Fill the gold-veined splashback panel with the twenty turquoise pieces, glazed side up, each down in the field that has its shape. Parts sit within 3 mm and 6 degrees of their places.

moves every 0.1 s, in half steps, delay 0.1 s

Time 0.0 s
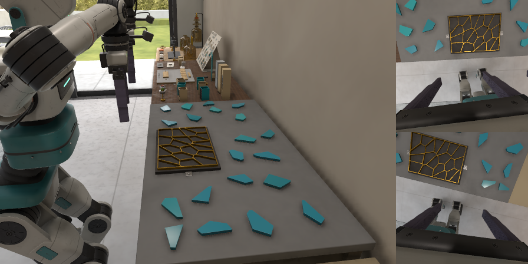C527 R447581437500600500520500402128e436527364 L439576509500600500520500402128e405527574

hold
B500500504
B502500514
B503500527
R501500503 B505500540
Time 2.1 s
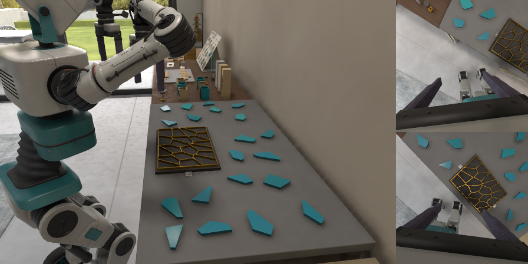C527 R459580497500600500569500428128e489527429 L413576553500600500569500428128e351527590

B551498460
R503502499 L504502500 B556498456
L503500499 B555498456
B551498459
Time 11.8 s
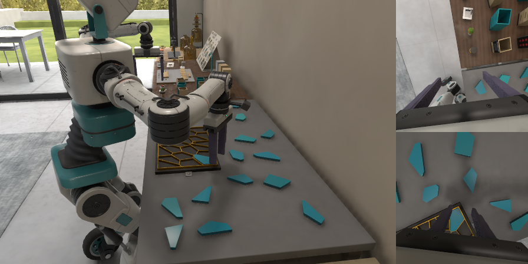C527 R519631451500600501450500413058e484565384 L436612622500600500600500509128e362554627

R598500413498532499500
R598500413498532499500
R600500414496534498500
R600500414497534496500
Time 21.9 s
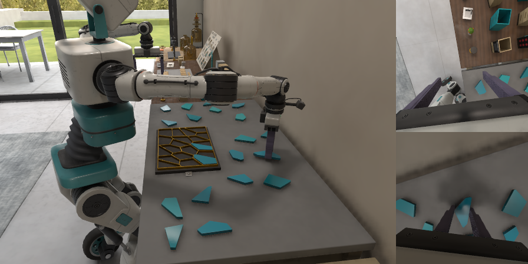C527 R567640475500600500468500405044e515558423 L436612622500600500600500509128e362554628

R464440513500502500500e493470487
R436456524500506500500e489478478
R412482532499508502500e488488476
R398496538499508502500
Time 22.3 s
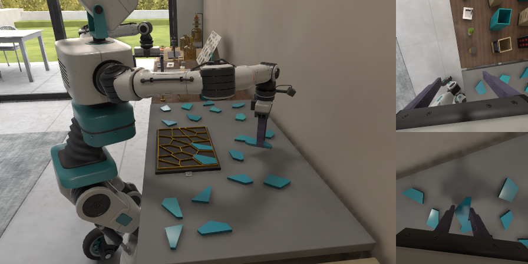C527 R557630479501600500465500406044e513553419 L436612622500600500600500509128e362554628

R390498540501510503500
R387500541501510503500
R387500541501510503500
R389500542501510503500e505488516
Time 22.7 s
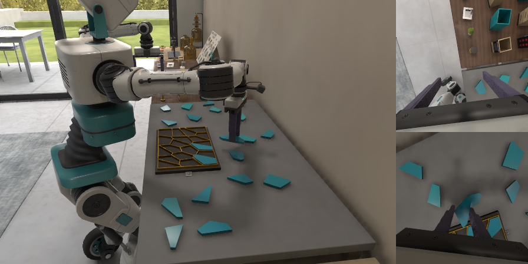C527 R529630488501600500457500410044e511552416 L436612622500600500600500509128e362554628

R389500542500510500500e510484530
R387502541500510500500e513486536
R387502541501508503500e515484550
R392502539501508503500
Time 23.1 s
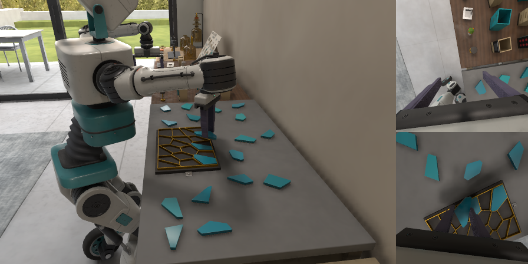C527 R504630498501600500451500413044e514548425 L436612622500600500600500509128e362554628

R403504536501508503500
R427514528501506503500
R452524518501504503500
R478524509
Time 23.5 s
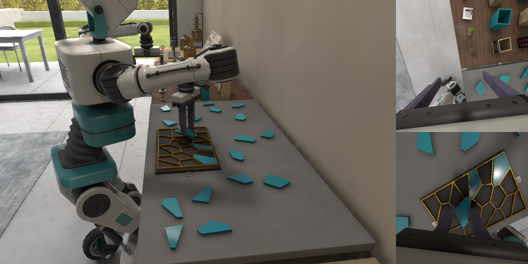C527 R489632503501600499447500415044e516546435 L436612622500600500600500509128e362554628

R494516504
hold
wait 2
R500502500
R500506500500502500500
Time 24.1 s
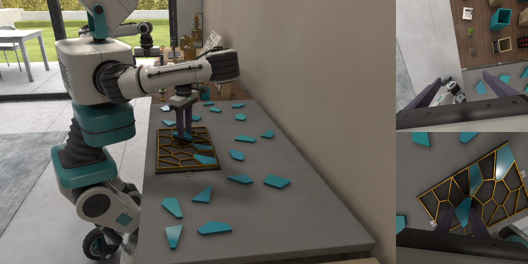C527 R487635504500600500447500415044e517548438 L436612622500600500600500509128e362554628

R498512499
R500516500
R500514500
R500510500500500500510
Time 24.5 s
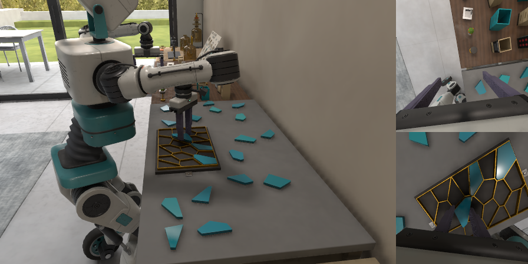C527 R487638504500600500446500416044e518550438 L436612622500600500600500509128e362554628

R501504498501500498508
hold
R500500500
hold
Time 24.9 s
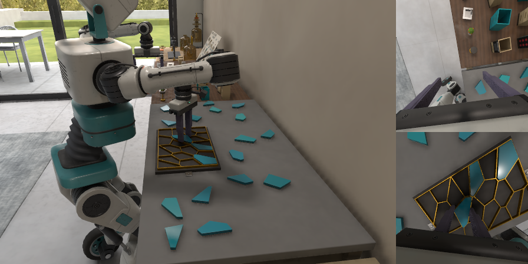C527 R487639504500600500446501416052e518550438 L436612622500600500600500509128e362554628

hold
hold
hold
R500488500
R502474496
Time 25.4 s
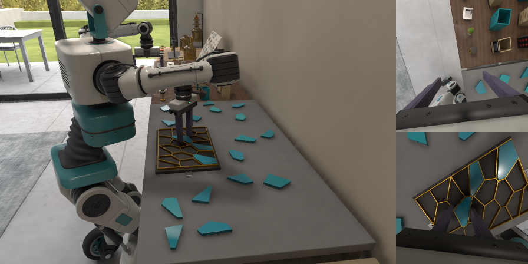C527 R487638504500600500446500416052e518550438 L436612622500600500600500509128e362554628

R514466487e491478473
R530466472499500502520
R554480451
R574494434500498500500
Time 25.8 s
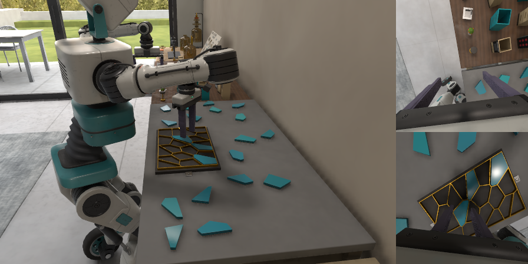C527 R492631499500600500446500416052e516547432 L436612622500600500600500509128e362554628

R585500422
R590500416
R593500415
R595500416
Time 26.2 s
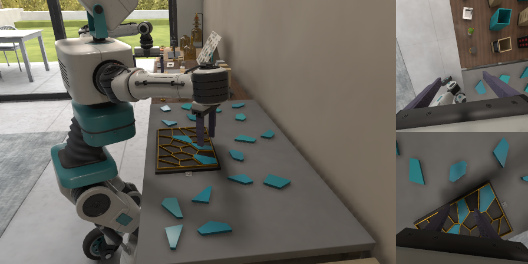C527 R511631482499600501446500416072e508553409 L436612622500600500600500509128e362554628

R595500416
R593500415e466514460
R593500415e475506474
R594500418499498497500
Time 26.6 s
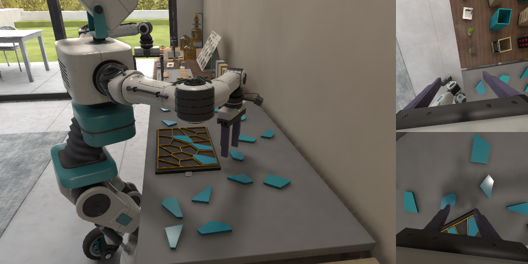C527 R534631460499600501447500415072e497558395 L436612622500600500600500509128e362554628

R594500418
R595500416
R590508420496500498500
R583516430
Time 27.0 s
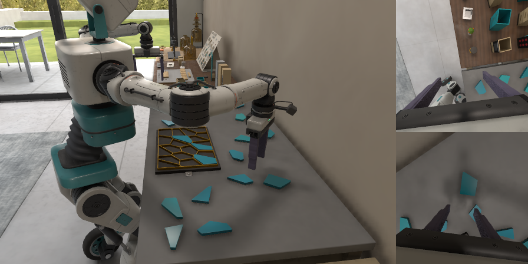C527 R554632442499600501447500415072e496560394 L436612622500600500600500509128e362554628

R563524447
R542526465
R523518485
hold
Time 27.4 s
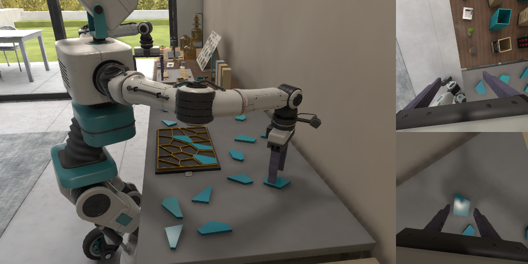C527 R564637433499600500447500415072e499560397 L436612622500600500600500509128e362554628

R502500501
hold
hold
R501508503500498500500
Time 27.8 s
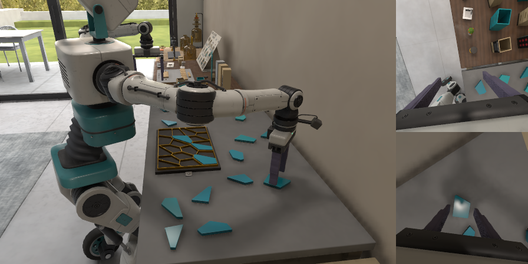C527 R564637433500600500447500415072e499560397 L436612622500600500600500509128e362554628

R501518503
R502522501
R500520500
R500514500
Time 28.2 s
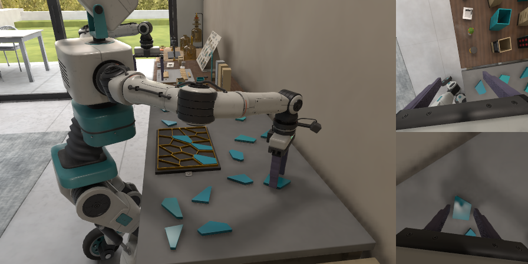C527 R564641434500600500448500415072e500560397 L436612622500600500600500509128e362554628

R500508500500500500460
R500504500500500500460
R499500502500500500460
hold
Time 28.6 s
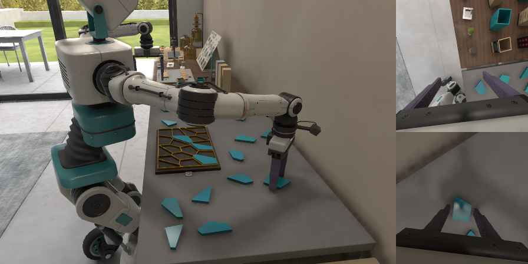C527 R564642434500600500448500415054e500561398 L436612622500600500600500509128e362554628

R500500500500500500460
R500500500500500500490
R500496500500500500490
R500484500500500500490
R497468501
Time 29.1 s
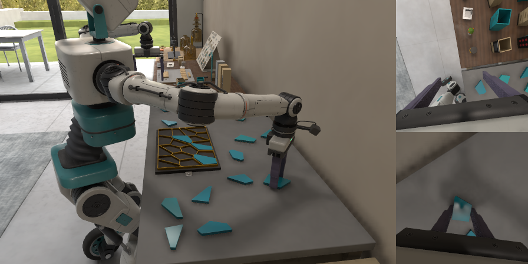C527 R564642434500600500448500415053e500561398 L436612622500600500600500509128e362554628

R486450511500504500500
R471440526500508500500e488486489
R447456547500514500500
R426480566500520500500
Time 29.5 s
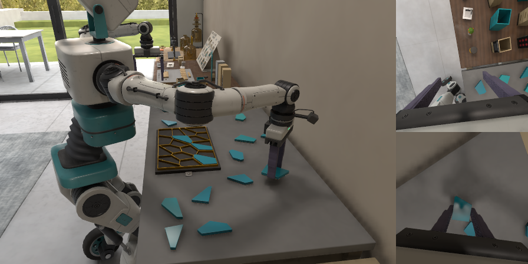C527 R561632436500600500446500416053e498559396 L436612622500600500600500509128e362554628

R414496575500524500500
R408500579501524503500
R405500582503524504500
R405500582502526501500
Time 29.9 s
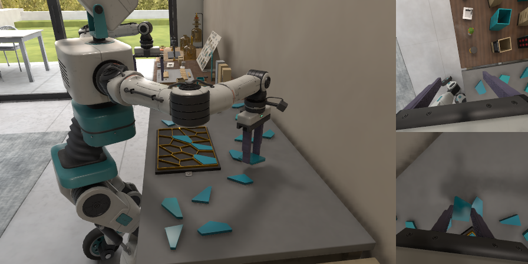C527 R543630452501600499432500427053e496559394 L436612622500600500600500509128e362554628

R406500582502526501500e522482527
R405502584501524503500e531474536
R405502584501524503500e538474549
R404502583501526503500e542474558
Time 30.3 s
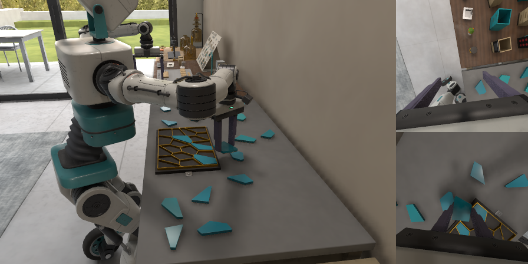C527 R519630473501600499418500443053e503554402 L436612622500600500600500509128e362554628

R405500582502526501500e544470572
R405500584502524501500e546466586
R405500584503524504500e542470607
R404502583503526504500e536470619
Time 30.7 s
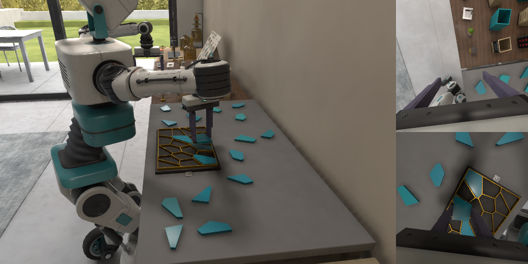C527 R499630491501600499408501460053e513547422 L436612622500600500600500509128e362554628

R404500583502526501500
R405500584502526501500
R407502581501524503500
R415506574501522503500
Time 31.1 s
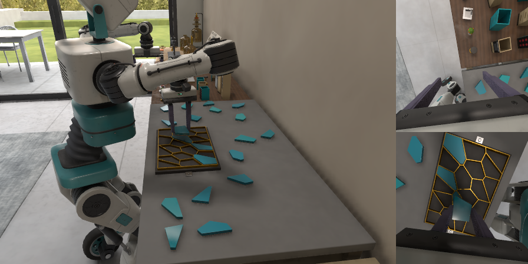C527 R481630506501600499403501476053e517543444 L436612622500600500600500509128e362554628

R435516557504516502500e490500594
R459524537504510502500e488502563
R479522519e494508533
R494514508
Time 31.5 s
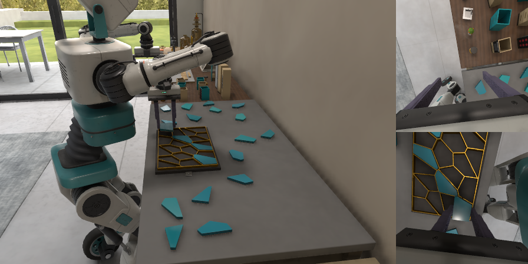C527 R466634519501600500401501489053e515542468 L436612622500600500600500509128e362554628

R499506502
hold
hold
R500500500
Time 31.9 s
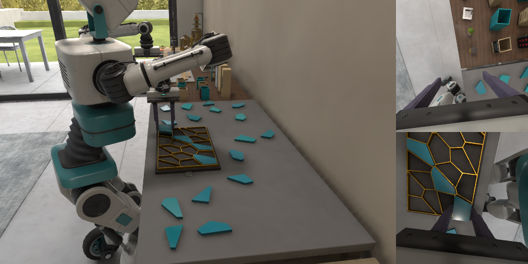C527 R466635519500600500401500489053e515543468 L436612622500600500600500509128e362554628

hold
R500502500
R498506499
R498512499500502500500
R500516500
R500514500
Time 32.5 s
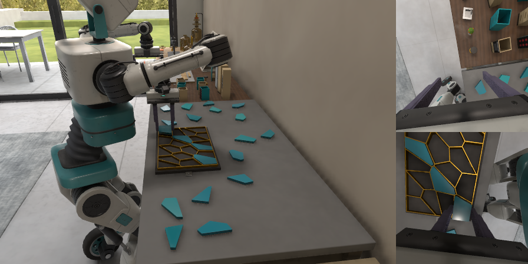C527 R465636519500600500401500490053e515544468 L436612622500600500600500509128e362554628

R500510500500500500510
R500504500500500500508
hold
R500500500
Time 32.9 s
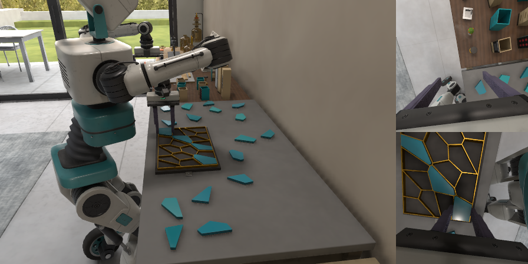C527 R466639519500600500401500490053e515545469 L436612622500600500600500509128e362554628

hold
hold
hold
hold
R500486500
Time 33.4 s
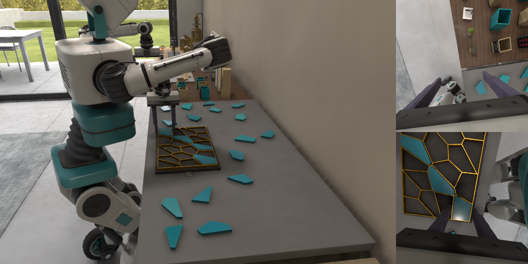C527 R466639519500600500401500490061e515545469 L436612622500600500600500509128e362554628

R503472499
R517466497500504500500
R539468495500510500531
R570480491500518500500
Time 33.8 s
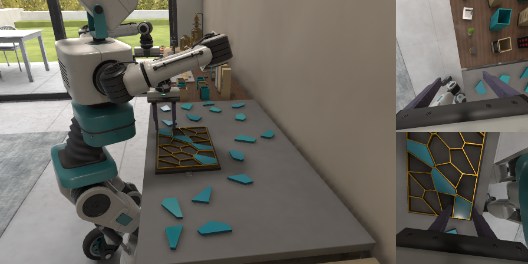C527 R468633519500600500400500492061e516542463 L436612622500600500600500509128e362554628

R595494486500526500500
R609500484500530500500
R616502480498532499500e502508434
R617500481498532499500e499504445
